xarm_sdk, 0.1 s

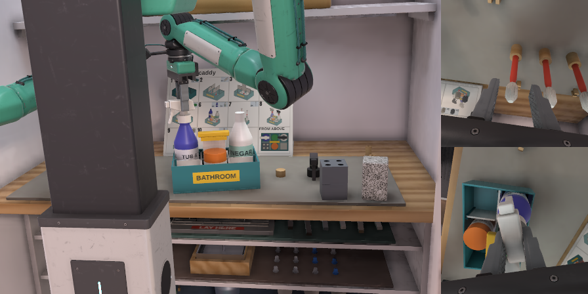R 468 6 1017, 0 0 -100, 87 49 0, 21. L 503 232 944, 43 -3 -90, 6 100 -1, 40. Base. Camera -858 -316 1287, 95 16 -28, 15 -99 -5
right.set_servo_cartesian([468.4, 6.0, 1017.3, 180.0, 0.1, 119.6])
right.set_gripper_position(163)
left.set_servo_cartesian([502.8, 232.2, 944.4, -179.6, 25.3, 177.0])
left.set_gripper_position(307)
base.move(0.0, 0.0, 0.0)

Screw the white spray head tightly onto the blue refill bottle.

right.set_servo_cartesian([469.3, 3.9, 1003.5, 180.0, 0.4, 104.2])
right.set_gripper_position(2)
left.set_servo_cartesian([504.2, 232.4, 943.8, -179.7, 25.2, 177.0])
base.move(0.1, 0.0, 0.0)
